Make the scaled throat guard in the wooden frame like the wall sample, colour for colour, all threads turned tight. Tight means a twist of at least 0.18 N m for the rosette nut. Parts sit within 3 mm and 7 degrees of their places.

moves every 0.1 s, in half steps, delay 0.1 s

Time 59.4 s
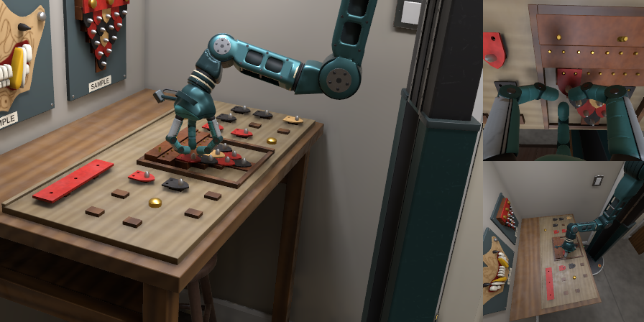C523 R483635575500600500578500562018t500483636i515509636m485509636e561584574

R487494413
R487502415
R490508427
R492512440
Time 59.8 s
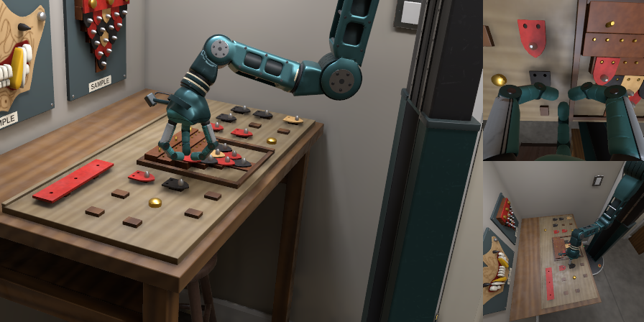C523 R480634557501600500578499563018t500483636i515508636m485509636e559584572

R496518460
R498518478
R498510492
hold
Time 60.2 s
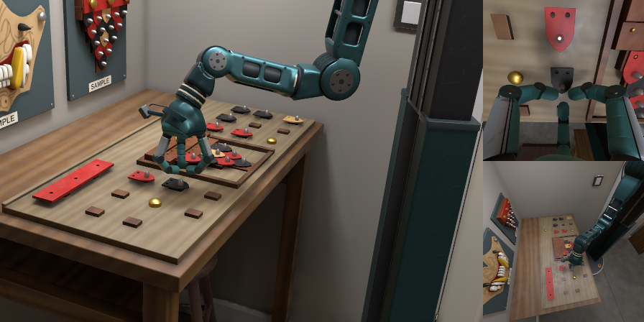C523 R479637549501600500578499563018t500483636i515508636m485509636e558584572

R500500500
hold
R500502500
R498512500
R498522500
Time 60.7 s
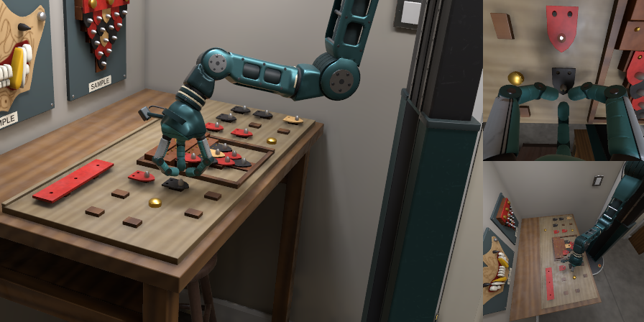C523 R479638549500600500578500563018t500483636i515508636m485509636e558584572

R498526500
R498524500
R500520500
R500512500
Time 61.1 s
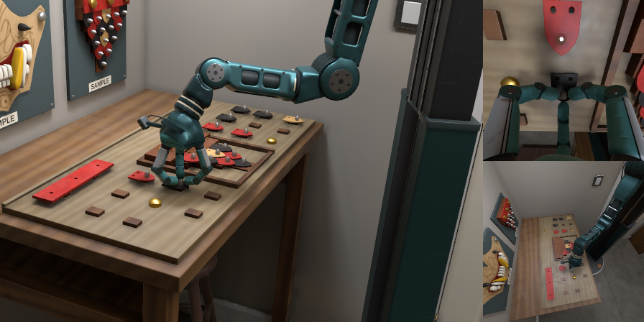C523 R479643549500600500578500563018t500483636i515508636m485509636e557584572

R500506500
hold
Ri501500500m499500500
Rt500503500i498499500m502499500
Rt500505500i496498500m504498500
hold
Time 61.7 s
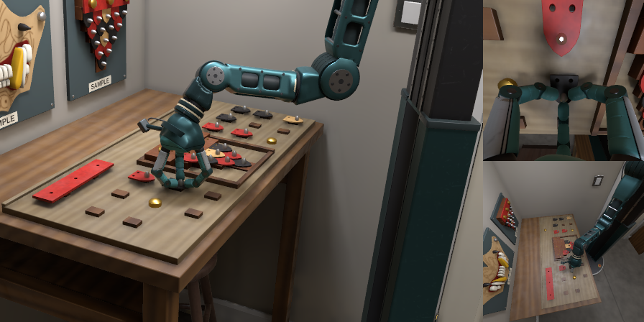C523 R479644549500600500578500563015t500484636i514508636m486508636e557584572

Rt500504500i496498500m504498500
Rt500499500i496498500m500500501
Rt500501499i498499498m502499498
Rt500504497i495497495m506496495
Rt500507495i492495493m510494492
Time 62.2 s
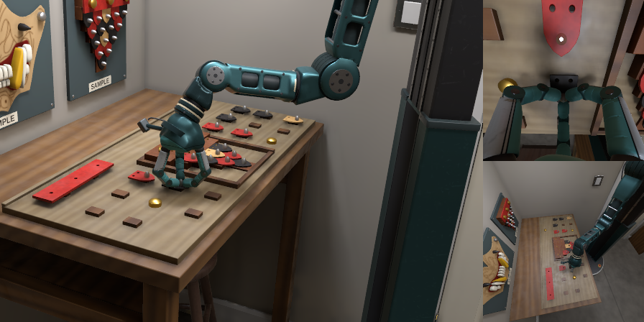C523 R479644549500600500578500563009t500487636i511506636m489507636e557584572

R500498498i493496495m508495495
R500488500t500505497
R500476502
R503464514i492496495m508495494
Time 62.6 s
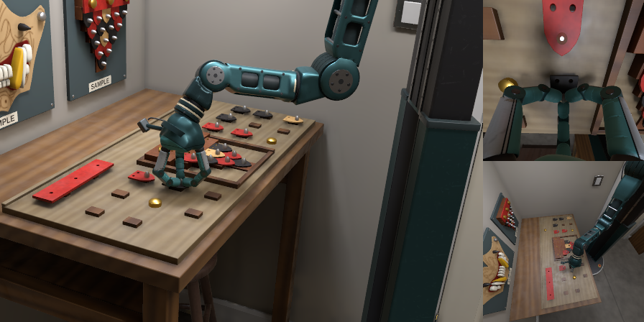C523 R479642549500600500578500563007t500488635i510506635m490506636e557584572

R506454529
R513456557t500505497i492495494
R517466578
R520482592
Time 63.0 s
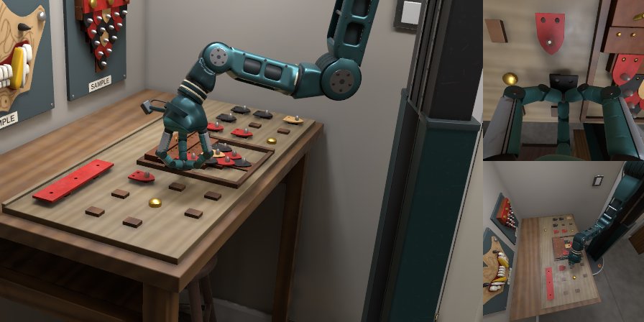C523 R481634558500600500578500563007t500488635i510506635m490506636e560584573

R519494598
R521504598
R518508594502498500500
R516516580
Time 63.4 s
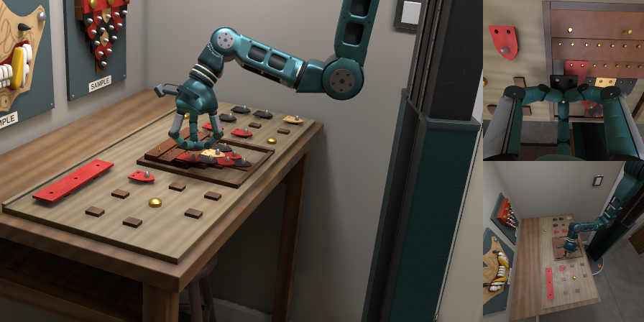C523 R485633579500600499578501563007t500488635i510506635m490506636e562584575

R512524561
R507528533
R502528512
hold
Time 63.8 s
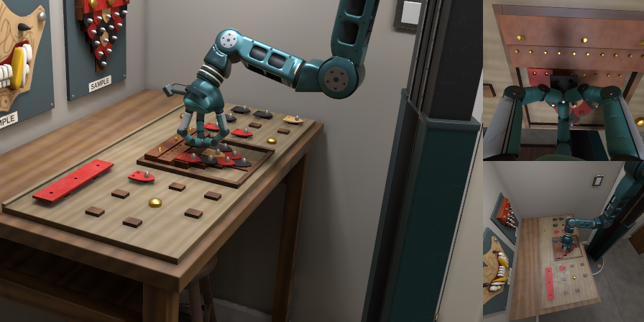C523 R487638590500600500577500563007t500488635i510506635m490506636e562584575

R502506498
R500500500
R500500500
hold
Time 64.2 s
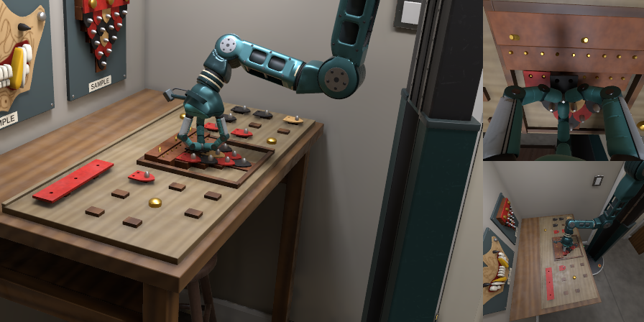C523 R488639590500600500577500563007t500488635i510506635m490506636e562584575

R500504500500502500500
R498510500500506500500
R500512500
R500510498t500504497i494496495m507496495
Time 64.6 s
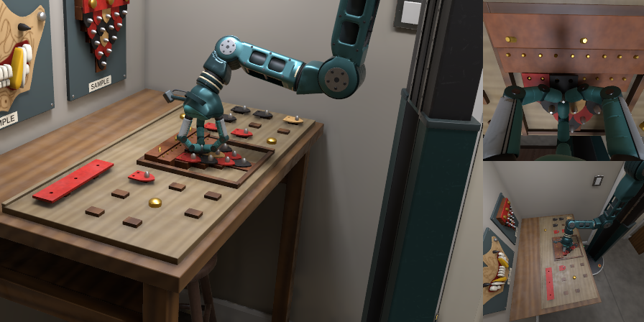C523 R487641590500600500579500561007t500488635i510506635m490506636e562584575

R500508500t500501499i498499498m502498498
R500504500t500499500i501500500m499500500
R500502500t500499500i501501500m499501500
Rt500498500i502501500m498501500
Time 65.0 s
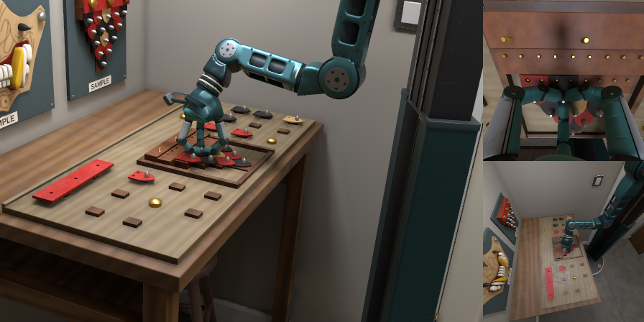C523 R487642590500600500579500561011t500486635i512507635m488507635e562584575

Rt500497500i502501500m498501500
Rt500497500i503502500m497502500
R500498500t500497500
R500486500
R501474504
R510464520t500500501i500500501m500500501
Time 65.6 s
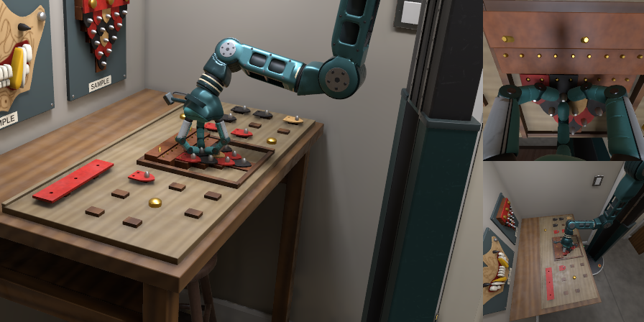C523 R487640590500600500579500561017t500483635i514508635m485508635e562584575

R521462543t500500501i500500501m500500501
R533472567
R543484585
R549494592i501500500
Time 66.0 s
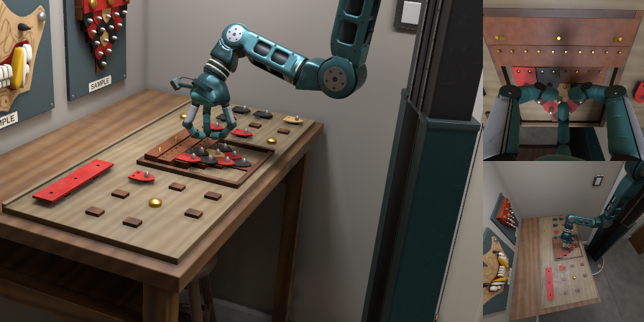C523 R493633601500600500579500561018t500483636i515508636m485509636e562584577

R549500594
R547502595500502498500
R547500595
R549500594
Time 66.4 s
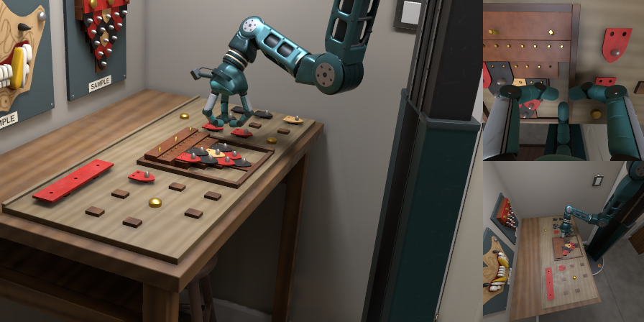C523 R504633621500600499580501561018t500483636i515509636m485509636e559584583

R549500594
R547500595
R547500595
R547500593
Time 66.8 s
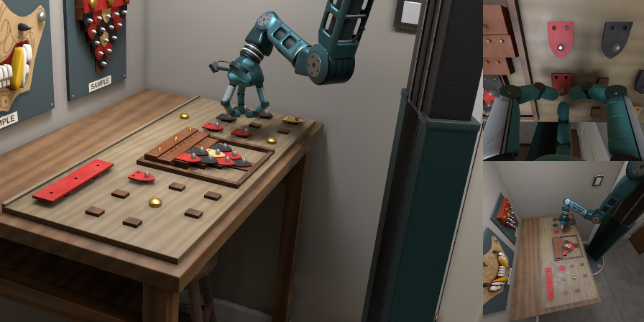C523 R514633642500600499580501561018t500483636i515509636m485509636e557581596

R547500593
R547500593
R546502591502502500500
R542506579
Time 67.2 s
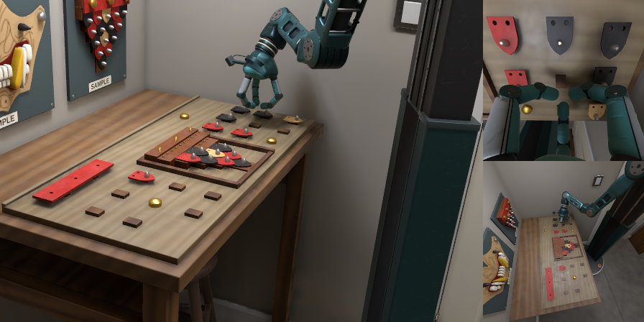C523 R525633662500600499580501561018t500483636i515509636m485509636e557575612

R533512563
R523516542
R513518524
R504512509
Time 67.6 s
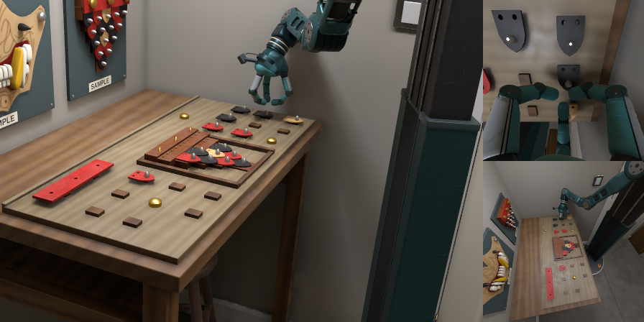C523 R531636675500600499580501560018t500483636i515509636m485509636e558569622

R500504502
hold
hold
R496512501
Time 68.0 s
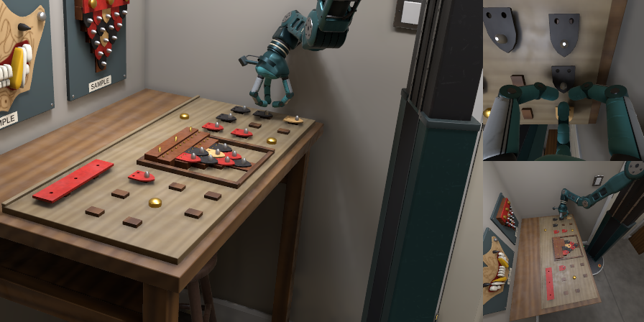C523 R531637675500600500580500560018t500483636i515509636m485509636e558569622

R491522504
R493526503
R496526501
R500520500
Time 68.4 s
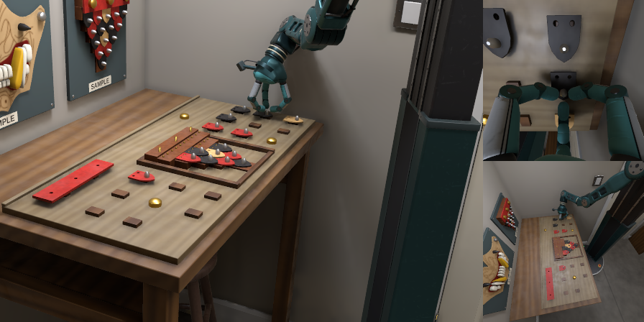C523 R530643676500600500580500560018t500483636i515509636m485509636e557567624

R500512500
hold
hold
Rt500503500i498499500m502499500
Rt500505500i496498500m504498500
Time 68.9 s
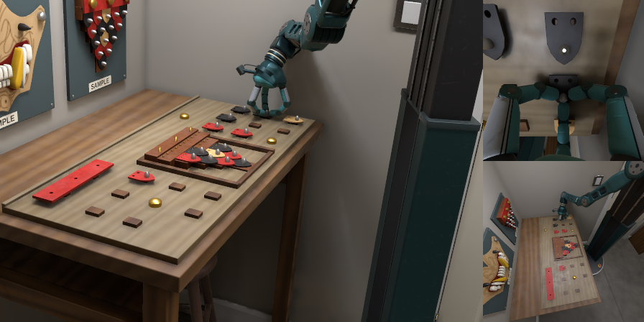C523 R530644676500600500580500560018t500483636i515509636m485508636e557567625

hold
Rt500504500i496498500m504498500
Rt500499500i496498500m500500501
Rt500500499i499499499m501499499
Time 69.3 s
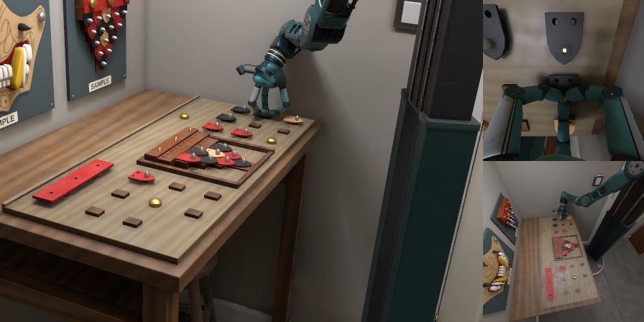C523 R530644676500600500580500560009t500487637i511507637m489507637e557567625

R500502500t500503497i495497496m505497496
Rt500507495i493496493m509495493
R500498500t500505497i494497495m507496495
R500486500t500504498i495497496m506496496
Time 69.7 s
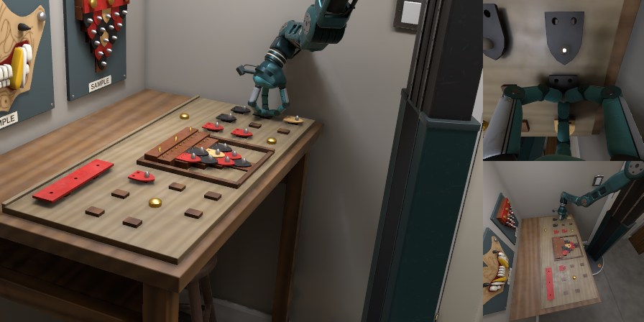C523 R530644676500600500580500560007t500488635i510506635m490506635e557567625

R499474496
R491460483
R481450463
R469458435t500504498i494496496
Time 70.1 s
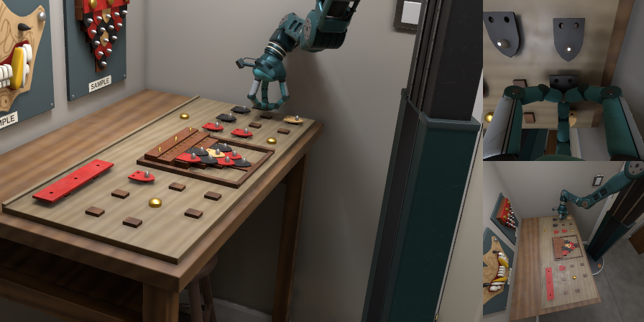C523 R528636672500600500580500560007t500488635i511506635m490506635e557571619

R458472412t500505497i493496495m507495495
R450486402t500506497i492495495m508495494
R450496400t500506496i492495494
R450502402m509494494
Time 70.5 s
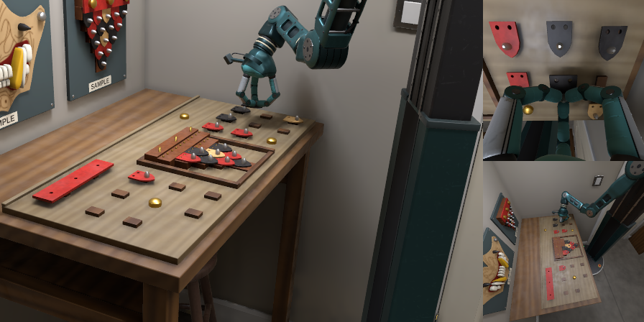C523 R518632652500600500580500560007t500488635i510506635m490506635e556579601

R450502402
R450500402
R450500400
R450500400
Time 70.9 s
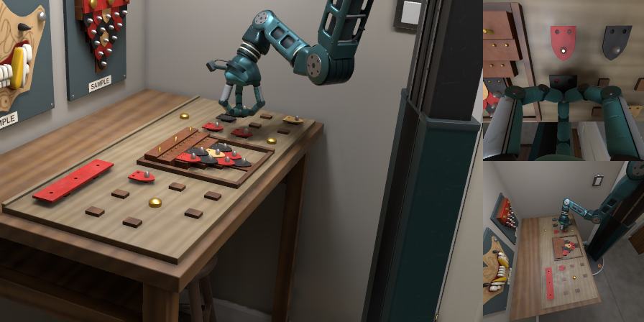C523 R507632630501600500580499560007t500488635i510506635m490506636e558583587

R450500402
R450502402
R453506405
R459514416
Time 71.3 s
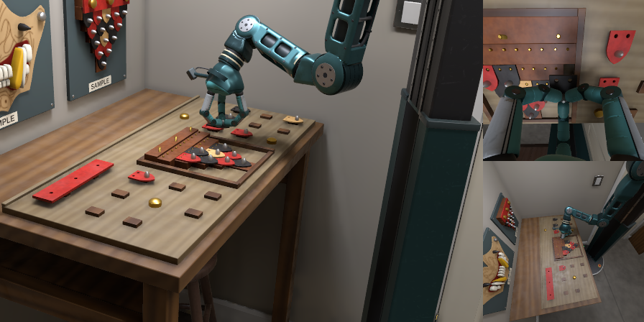C523 R496633609501600500580499560007t500488635i510506635m490506636e561584578

R467524433
R480530461
R493530485
R498518498
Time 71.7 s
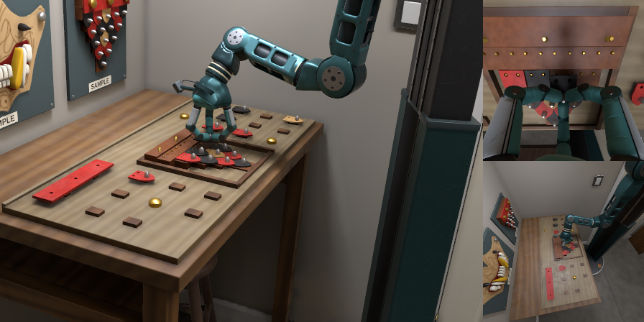C523 R492638599501600500580500560007t500488635i510506635m490506636e562584576

hold
R500500502
hold
R500502500
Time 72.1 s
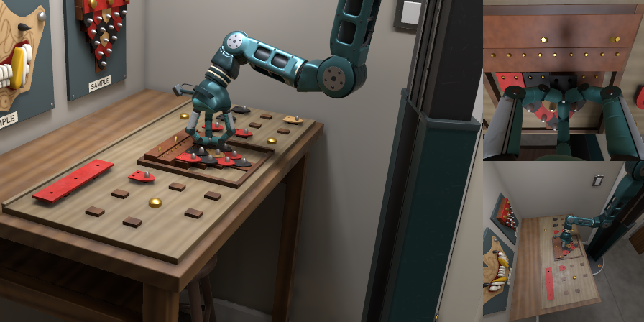C523 R492639599500600500580500560007t500488635i510506635m490506636e562584576

R500504500500502500500
R500508500
R500510500
R500510500t500504498i494496496m507495495
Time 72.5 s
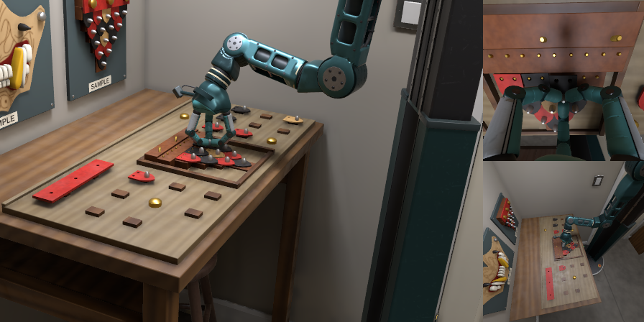C523 R492641599500600500581500559007t500488635i510506635m490506636e562584576

R498508500t500501499i498499498m502498498
R500506500t500499500i501500500m499500500
Rt500499500i501501500
Rt500498500i502501500m498501500
Rt500498500i502501500m498501500
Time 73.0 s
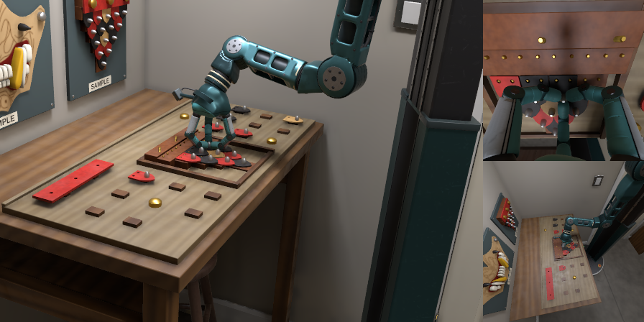C523 R492642599500600500581500559011t500486635i512507635m488507636e562584576

Rt500497500i503502500m497502500
R500498500t500497500
R500486500t500497500m497502501
R503472504t500499500
R515462524t500500501i500500501
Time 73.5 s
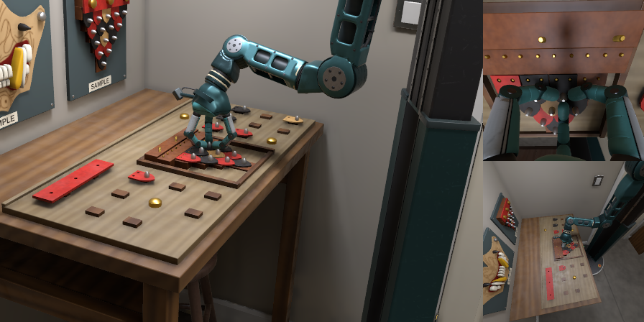C523 R492640599500600500581500559017t500483635i515509635m485508636e562584576

R531462545t500500501
R546474568i500500501
R557486585500498498500
R562496590
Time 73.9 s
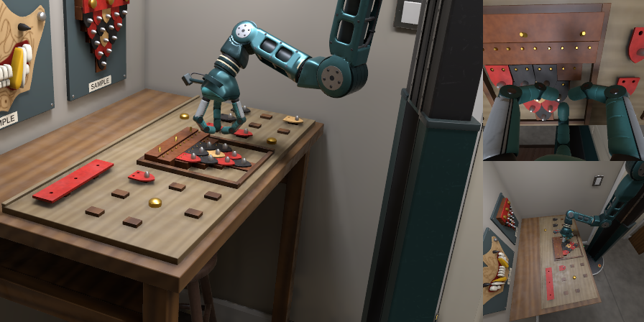C523 R499633611500600500581500559018t500483636i515509636m485509636e562584578

R562502588
R554508579
R545514565
R531518545
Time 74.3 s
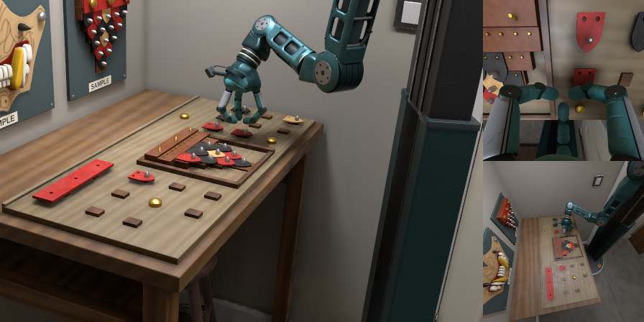C523 R512634629500600499580500560018t500483636i515509637m485509636e560583584

R518518527
R506512511
hold
R500500500
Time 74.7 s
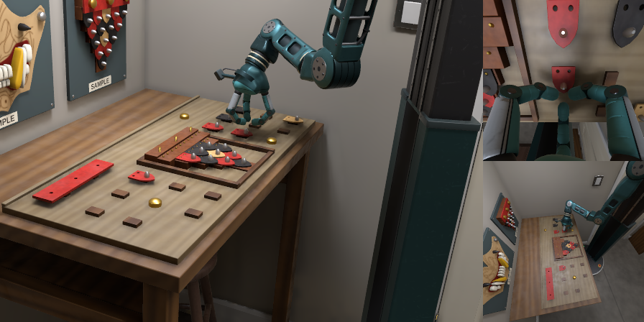C523 R516637634500600499580500560018t500483636i515509637m485509636e560583586

hold
R500502500
R496512501
R494522501
